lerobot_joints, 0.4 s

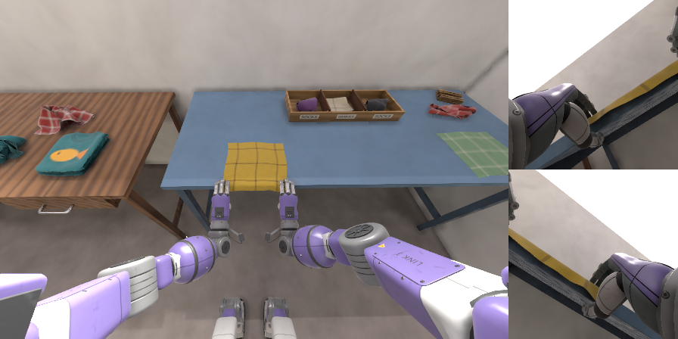R joints 49 13 -116 45 -63 -95 153, 474 -115 -15, 93 0 -36, 36 0 93, 41, tips 15 20 124, 21 75 125, 4 76 125, -13 75 122. L joints 33 15 -75 46 -100 -79 149, 471 112 -13, 93 0 -36, -36 0 -93, 36, tips 15 -22 124, 21 -73 125, 4 -74 125, -13 -74 122. Torso joints 496. Base. Head 0 54. Camera 122 0 600, 59 0 -81, 0 -100 0
{"right_j1.pos": 48.7, "right_j2.pos": 13.3, "right_j3.pos": -116.4, "right_j4.pos": 45.3, "right_j5.pos": -63.1, "right_j6.pos": -94.6, "right_j7.pos": 152.7, "right_grip.pos": 42, "right_thumb_x.pos": 15.2, "right_thumb_y.pos": 19.6, "right_thumb_z.pos": 124.1, "right_index_x.pos": 21.0, "right_index_y.pos": 75.1, "right_index_z.pos": 125.2, "right_middle_x.pos": 4.0, "right_middle_y.pos": 75.6, "right_middle_z.pos": 125.1, "right_ring_x.pos": -12.7, "right_ring_y.pos": 74.7, "right_ring_z.pos": 121.8, "left_j1.pos": 33.3, "left_j2.pos": 14.9, "left_j3.pos": -75.0, "left_j4.pos": 46.4, "left_j5.pos": -100.3, "left_j6.pos": -79.0, "left_j7.pos": 149.2, "left_grip.pos": 38, "left_thumb_x.pos": 15.1, "left_thumb_y.pos": -22.0, "left_thumb_z.pos": 123.9, "left_index_x.pos": 20.8, "left_index_y.pos": -72.8, "left_index_z.pos": 125.4, "left_middle_x.pos": 3.6, "left_middle_y.pos": -74.2, "left_middle_z.pos": 125.2, "left_ring_x.pos": -12.9, "left_ring_y.pos": -74.2, "left_ring_z.pos": 122.0, "t1.pos": 496.1, "forward.pos": 0.0, "left.pos": 0.0, "turn_left.pos": 0.0, "pan.pos": 0.0, "tilt.pos": 54.0}

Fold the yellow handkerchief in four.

{"right_j1.pos": 48.5, "right_j2.pos": 13.1, "right_j3.pos": -116.4, "right_j4.pos": 44.8, "right_j5.pos": -63.0, "right_j6.pos": -94.4, "right_j7.pos": 152.9, "right_grip.pos": 36, "right_thumb_x.pos": 15.3, "right_thumb_y.pos": 20.8, "right_thumb_z.pos": 124.2, "right_index_x.pos": 21.0, "right_index_y.pos": 71.7, "right_index_z.pos": 125.2, "right_middle_x.pos": 4.0, "right_middle_y.pos": 72.4, "right_middle_z.pos": 124.9, "right_ring_x.pos": -12.7, "right_ring_y.pos": 73.3, "right_ring_z.pos": 121.8, "left_j1.pos": 33.3, "left_j2.pos": 14.8, "left_j3.pos": -75.0, "left_j4.pos": 46.1, "left_j5.pos": -100.3, "left_j6.pos": -79.0, "left_j7.pos": 149.3, "left_grip.pos": 37, "left_thumb_x.pos": 15.1, "left_thumb_y.pos": -21.1, "left_thumb_z.pos": 124.4, "left_index_x.pos": 20.8, "left_index_y.pos": -71.2, "left_index_z.pos": 125.4, "left_middle_x.pos": 3.6, "left_middle_y.pos": -72.6, "left_middle_z.pos": 125.2, "left_ring_x.pos": -12.9, "left_ring_y.pos": -73.2, "left_ring_z.pos": 121.0, "t1.pos": 496.1, "forward.pos": 0.1, "left.pos": 0.0, "turn_left.pos": 0.0, "pan.pos": -0.1, "tilt.pos": 54.0}
